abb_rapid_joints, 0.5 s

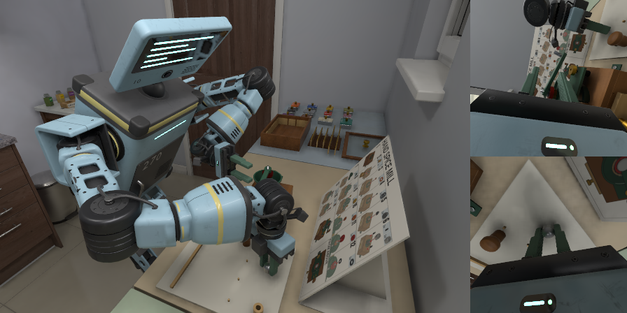R joints 120 35 -95 84 91 -85 -14, 584 -211 23, 0 0 -100, 88 -47 0, 23. L joints 140 4 -123 134 2 -102 38, 462 -44 173, 93 -37 0, 0 0 -100, 38. Torso joints 370. Base. Camera 704 -645 577, -37 80 -48, 91 41 -3
T_ROB_R: MoveAbsJ [120.0,35.3,-95.5,83.7,90.9,-84.8,-13.6], vmax, fine, tool0;
T_ROB_R: g_MoveTo 23.3;
T_ROB_L: MoveAbsJ [139.5,3.5,-123.3,133.7,1.8,-102.0,37.6], vmax, fine, tool0;
T_ROB_L: g_MoveTo 38.2;
Set_torso [369.8];
Set_base [0.0,0.0,0.0];

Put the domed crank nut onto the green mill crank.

T_ROB_R: MoveAbsJ [123.1,35.4,-95.3,84.1,93.1,-87.2,-13.7], vmax, fine, tool0;
T_ROB_R: g_MoveTo 12.6;
T_ROB_L: MoveAbsJ [139.0,3.3,-123.7,133.5,1.4,-102.1,37.8], vmax, fine, tool0;
Set_torso [372.8];
